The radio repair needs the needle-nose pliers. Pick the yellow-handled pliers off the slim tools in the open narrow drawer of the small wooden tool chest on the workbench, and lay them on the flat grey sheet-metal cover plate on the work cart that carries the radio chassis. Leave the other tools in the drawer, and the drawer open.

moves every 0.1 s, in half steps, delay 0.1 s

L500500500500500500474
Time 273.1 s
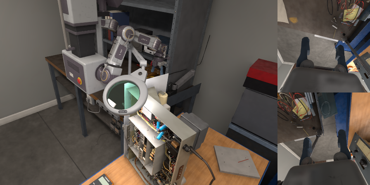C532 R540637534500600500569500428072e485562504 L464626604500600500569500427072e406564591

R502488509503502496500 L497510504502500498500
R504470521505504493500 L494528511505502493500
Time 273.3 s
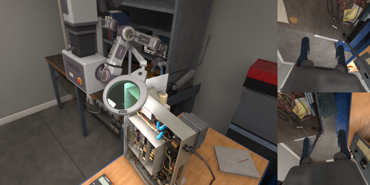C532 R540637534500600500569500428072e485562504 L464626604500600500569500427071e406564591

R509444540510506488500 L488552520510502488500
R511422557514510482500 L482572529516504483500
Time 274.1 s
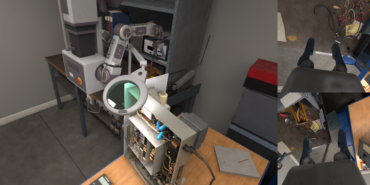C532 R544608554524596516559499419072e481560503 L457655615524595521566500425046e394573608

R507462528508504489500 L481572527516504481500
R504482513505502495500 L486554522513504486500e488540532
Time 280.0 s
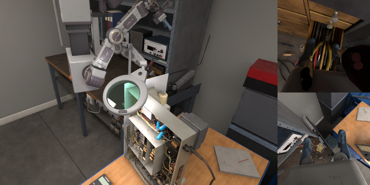C532 R550556529569571514520500402072e470564494 L546682611556572540558500418046e463613590

L472502478491500513500
L470502478491500513500
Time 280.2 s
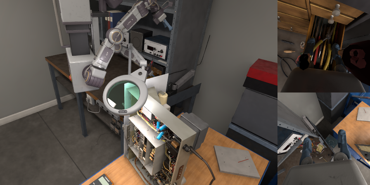C532 R550556529569571514520500402072e470564494 L543682610554575538558500418046e463612591

L470502478491500515500
L472502478491500513500
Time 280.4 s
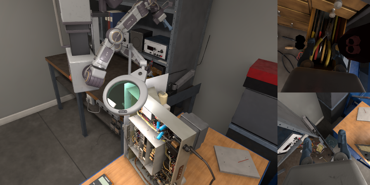C532 R550556529569571514520500402072e470564494 L540682607550579535558500418046e462608592

L479502484492500511500
L486506487
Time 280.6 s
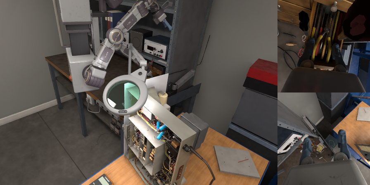C532 R550556529569571514520500402072e470564494 L538682605547582533558500418046e461607592

L495508493
L499510496
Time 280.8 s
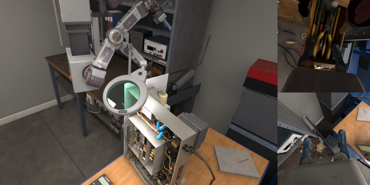C532 R550556529569571514520500402072e470564494 L537683605546582533558500418046e461607592

L500508498500500502500
hold
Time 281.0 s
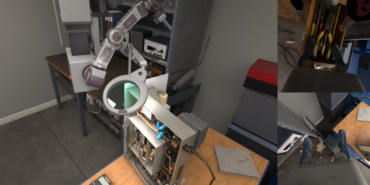C532 R550556529569571514520500402072e470564494 L537683605546583533558500418046e462607592

hold
hold
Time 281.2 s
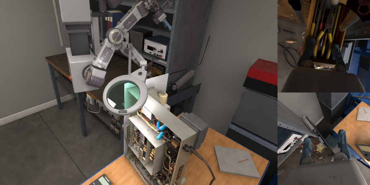C532 R550556529569571514520500402072e470564494 L537683605546583533558501418046e462607592

hold
L500504500498500500490
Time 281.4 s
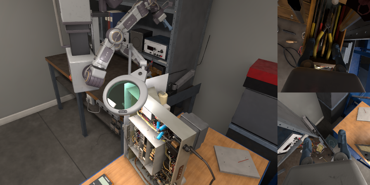C532 R550556529569571514520500402072e470564494 L537683605545583533558501418046e462607591

L500504500498500500490
L500504500498500500490
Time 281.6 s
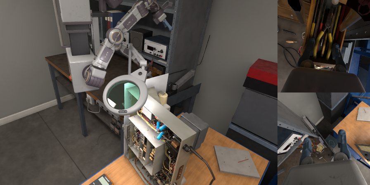C532 R550556529569571514520500402072e470564494 L537683605545583533558500418045e462607592

hold
L502504498500500500490
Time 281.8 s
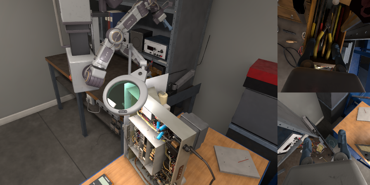C532 R550556529569571514520500402072e470564494 L537683605545583533558500418043e462607592

L502504498500500500490
L502504498498500500490
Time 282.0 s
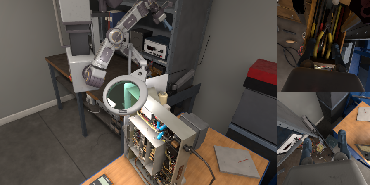C532 R550556529569571514520500402072e470564494 L537683605545583533558501419043e462607592

hold
hold
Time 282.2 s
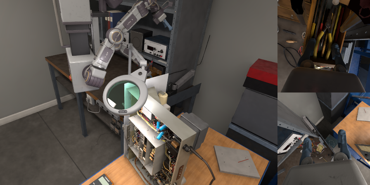C532 R550556529569571514520500402072e470564494 L537683605545583533558501419042e462608591

hold
L504496503
L505488505497500504500
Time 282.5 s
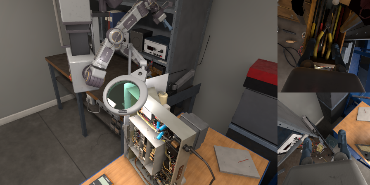C532 R550556529569571514520500402072e470564494 L537683605545583533558501419042e462608591

L505480505495500507500
L503476505492500511500
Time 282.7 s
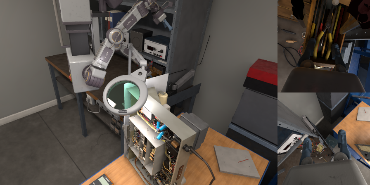C532 R550556529569571514520500402072e470564494 L538683605545584532558500419042e462608591

L500474502489500514500
L494472497489500514500
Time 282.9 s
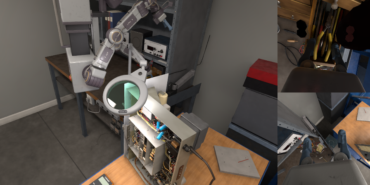C532 R550556529569571514520500402072e470564494 L538681605542586530558500419042e462607591

L477470483
L455466469497500506500e479448524
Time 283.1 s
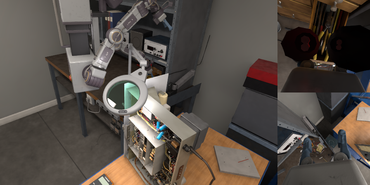C532 R550556529569571514520500402072e470564494 L538678605538589527558500419042e462607590

L433460455500500500500
L419456446502500498500
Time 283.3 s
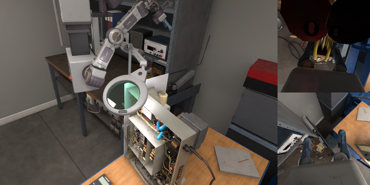C532 R550556529569571514520500402072e470565494 L533675602536589526558500419042e459599594

L403456455503500496500
L391458475
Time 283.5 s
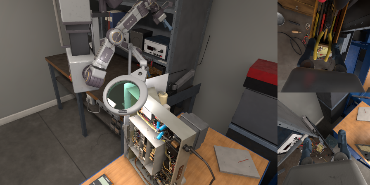C532 R550556529569571514520500402072e471565494 L527672598537589526558500419042e457595596

L386466511502500498500
L385474539502500498500
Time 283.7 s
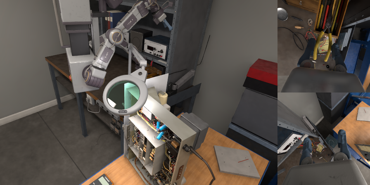C532 R550556529569571514520500402072e471565494 L518668595538588527558500419042e452588600

L387480560
L389484570500500498500
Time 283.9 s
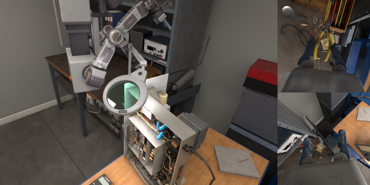C532 R550556529569571514520500402072e471565494 L508665598539588528558500418042e445583605

L394492577
L400502585502502498500e397506582
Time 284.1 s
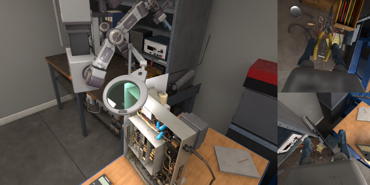C532 R550556529569571514520500402072e471565494 L498663604540587528558500418042e436581613

L413516593503502496500e397526582
L426528602505500497500e397544578
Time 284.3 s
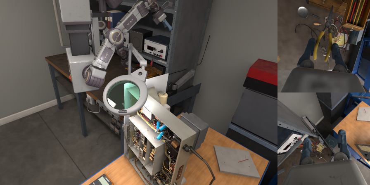C532 R550556529569571514520500402072e470564494 L489663612541587528557500418042e427580620

L437540608505500495500e401560571
L446546612505500495500
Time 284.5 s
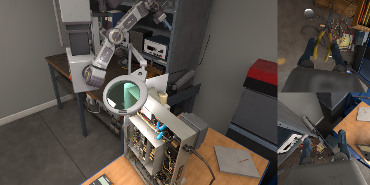C532 R550556529569571514520500402072e470564494 L482665621542586528557500418042e418584627

L452550613505500495500
L454552613505500495500
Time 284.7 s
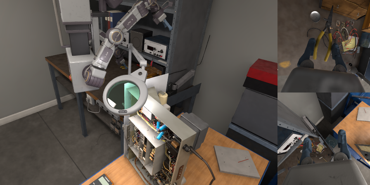C532 R550556529569571514520500402072e470564494 L477669630543585529557500418042e409590633

L454552613505500495500
L454552613505500493500
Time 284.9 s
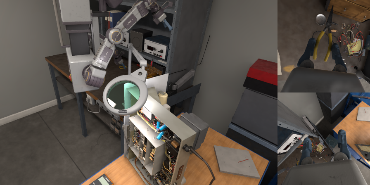C532 R550556529569571514520500402072e470564494 L473674640545584530556500417042e400597637

L457550606
L462544594505500495500e436586502
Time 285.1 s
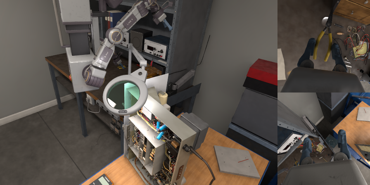C532 R550556529569571514520500402072e470564494 L469678651546583531556500417042e392604639

L472534574e452574497
L478524553503500496500e466556496
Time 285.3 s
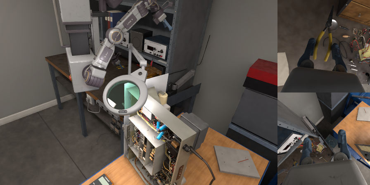C532 R550556529569571514520500402072e470564494 L465683659547582532556500417042e386612639

L488512530e482530497
L495502513502500498500
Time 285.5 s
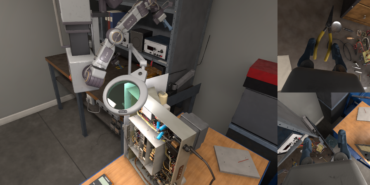C532 R550557529569571514520500402072e470564494 L463685665548581532556500417042e382618639

L499500504
hold
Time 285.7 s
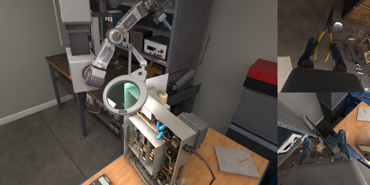C532 R550556529569571514520500402072e470564494 L462686666549581532556500417042e382619639

hold
hold
B495498499
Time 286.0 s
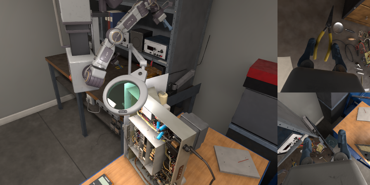C532 R550556529569571514520500402072e470564494 L462686666549581533556500417042e381619638

B485496496
B473493492
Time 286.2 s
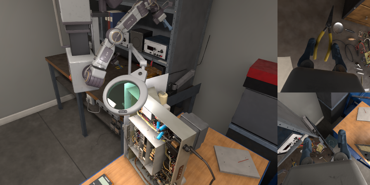C532 R549556528569571514520500402072e470564494 L462685666549581533556500417042e381619638

B463490489
B455487487
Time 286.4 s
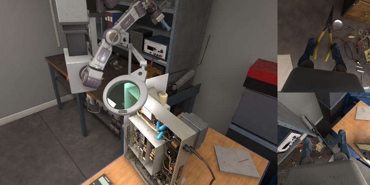C532 R545556523569571513519500402072e465564490 L459686662549581532555500416042e378619635

B448485485
B443484483
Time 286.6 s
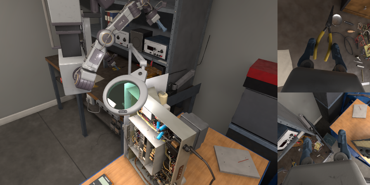C532 R535556512569571511516500401072e452564478 L453686653550581531553500415042e369619626

B439483482
B436483482
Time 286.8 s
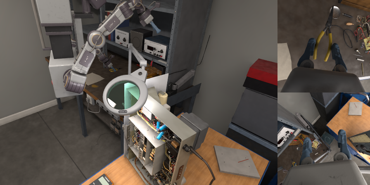C532 R527556503569571510514500401072e446564473 L448686645551581530551500414042e365619622

B436483482
B438483482
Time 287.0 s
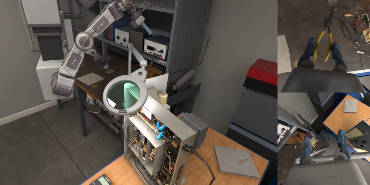C532 R515556491570571508511500401072e433564463 L440686635551581529548500412042e357619615

B443484483
B448485484
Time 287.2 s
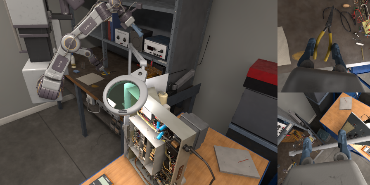C532 R500556476570571506508500400072e414564450 L430686623552581527545500411042e344619604

B455487487
B464490489
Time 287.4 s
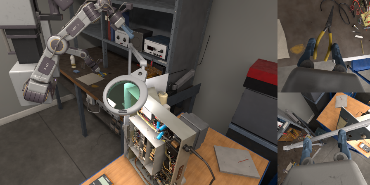C532 R492556469570571504506500400072e409564446 L425686618553581526544500410042e341619601

B474493492
B484496495
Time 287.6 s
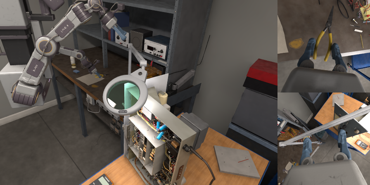C532 R484557462570571503504500400072e401564441 L419686612553581525542500409042e335619597

B493497497
B497492493
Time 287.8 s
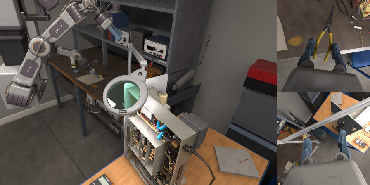C532 R481557459570571503504500400072e397564438 L417686609553581524541500409042e333619595

B495481482
B491469469
